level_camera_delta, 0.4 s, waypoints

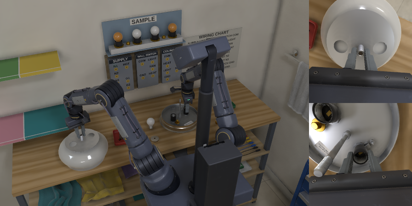R 165 1120 1494, 0 100 1, -11 -1 99, 33. L -405 1027 1167, 0 100 0, -81 0 -58, 17. Base. Camera 2042, -2 58 81, 100 3 0

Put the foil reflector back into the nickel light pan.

R500506499500493500494 L500500501500500500497 B500500500
